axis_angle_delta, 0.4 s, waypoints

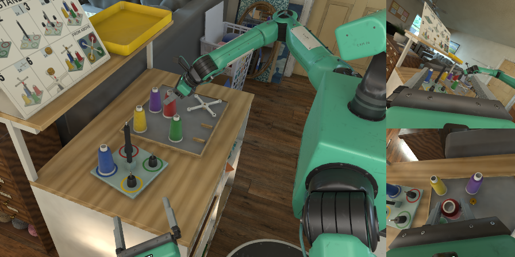R 654 -275 153, 63 10 -77, 16 -99 0, 45. L 464 304 250, 62 -76 20, -77 -53 36, 110. Base. Camera 243 677 865, 23 -73 -64, -93 -35 7

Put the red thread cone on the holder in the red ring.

right position: 5.1 14.1 3.7; rotation: 0.01 -0.02 1.00 14.3; gripper: 3.9
left position: 0.0 0.1 -0.1
base: 0.0 0.0 0.0
